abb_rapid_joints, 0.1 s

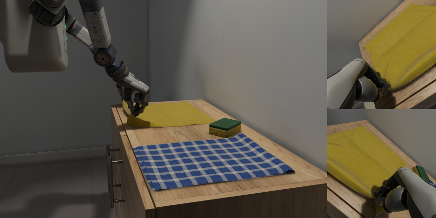R joints -37 125 -23 128 147 24 -33, 328 -295 45, -3 8 -100, 99 15 -1, 0, tips 15 38 125, 24 49 125, 5 47 125, -11 43 56, -22 42 51. L joints 51 10 -90 117 16 -104 92, 322 -66 43, -3 0 -100, -100 5 3, 0, tips 13 -38 126, 24 -47 125, 6 -50 126, -10 -42 56, -22 -42 51. Torso joints 574. Camera 179 -1264 309, 24 94 -25, 97 -24 0
T_ROB_R: MoveAbsJ [-37.2,124.7,-22.7,127.9,147.0,23.9,-33.1], vmax, fine, tool0;
T_ROB_R: g_MoveTo 0.0;
T_ROB_R: Set_thumb [14.6,38.5,124.8];
T_ROB_R: Set_index [24.0,49.3,125.4];
T_ROB_R: Set_middle [4.6,47.3,125.5];
T_ROB_R: Set_ring [-10.5,43.1,55.8];
T_ROB_R: Set_little [-22.0,41.7,51.0];
T_ROB_L: MoveAbsJ [51.0,9.6,-89.9,116.7,16.4,-104.4,92.3], vmax, fine, tool0;
T_ROB_L: g_MoveTo 0.0;
T_ROB_L: Set_thumb [13.2,-38.3,125.5];
T_ROB_L: Set_index [23.9,-47.2,124.7];
T_ROB_L: Set_middle [5.7,-49.7,126.3];
T_ROB_L: Set_ring [-10.5,-42.5,56.0];
T_ROB_L: Set_little [-22.0,-41.9,50.9];
Set_torso [574.2];

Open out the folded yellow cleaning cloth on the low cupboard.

T_ROB_R: MoveAbsJ [-41.1,124.6,-20.8,127.0,147.7,24.1,-33.5], vmax, fine, tool0;
T_ROB_R: Set_thumb [17.0,55.1,118.7];
T_ROB_R: Set_index [21.6,40.5,121.5];
T_ROB_R: Set_middle [4.9,39.7,121.1];
T_ROB_R: Set_ring [-10.7,43.5,55.6];
T_ROB_R: Set_little [-21.5,41.7,50.9];
T_ROB_L: MoveAbsJ [49.4,9.7,-90.5,115.7,16.5,-103.4,92.5], vmax, fine, tool0;
T_ROB_L: Set_thumb [16.7,-58.3,118.1];
T_ROB_L: Set_index [21.6,-41.4,122.1];
T_ROB_L: Set_middle [5.1,-40.2,121.1];
T_ROB_L: Set_ring [-10.2,-42.2,56.3];
T_ROB_L: Set_little [-21.6,-41.9,50.8];
